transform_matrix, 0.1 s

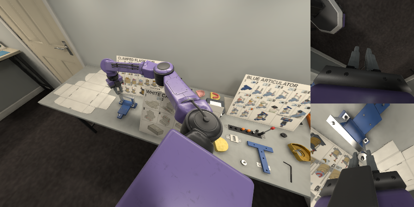R 634 -329 130, 0 0 -100, 21 98 0, 25. L 400 399 212, 0 0 -100, 69 72 0, 20. Base. Head -53 52. Camera 96 -60 674, 37 -49 -79, -80 -60 0
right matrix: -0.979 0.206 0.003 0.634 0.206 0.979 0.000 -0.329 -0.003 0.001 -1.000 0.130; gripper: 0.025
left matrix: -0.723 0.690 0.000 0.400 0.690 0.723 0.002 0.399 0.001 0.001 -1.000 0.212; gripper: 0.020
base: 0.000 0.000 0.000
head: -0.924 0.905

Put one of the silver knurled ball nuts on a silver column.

right matrix: -0.979 0.206 0.003 0.634 0.206 0.979 0.000 -0.329 -0.003 0.000 -1.000 0.123; gripper: 0.000
left matrix: -0.723 0.690 0.000 0.400 0.690 0.723 0.002 0.400 0.001 0.001 -1.000 0.212
